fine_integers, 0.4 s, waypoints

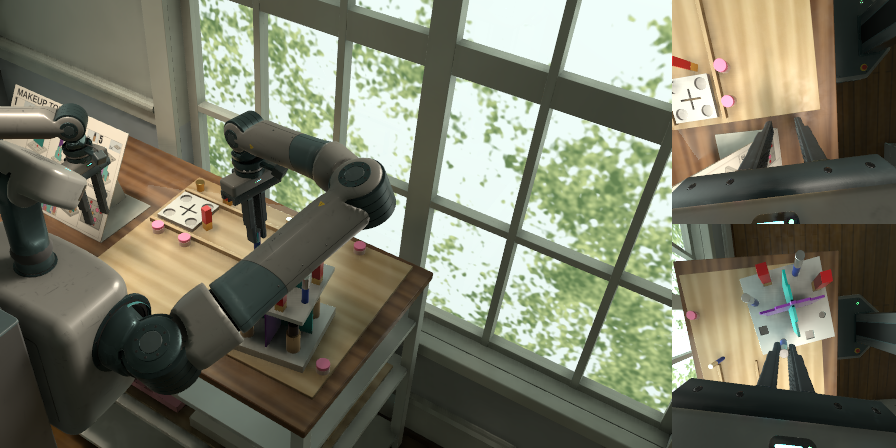R 539 -94 255, -2 -9 -100, -97 25 -1, 15. L 494 361 138, 0 -10 -99, -100 0 0, 40. Base. Camera -517 -853 1372, 68 36 -64, 50 -86 5
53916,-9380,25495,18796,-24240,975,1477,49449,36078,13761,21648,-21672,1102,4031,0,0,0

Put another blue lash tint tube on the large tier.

53824,-9373,24191,18718,-24283,799,934,49442,36041,13778,21650,-21678,1101,4031,6,-2,5
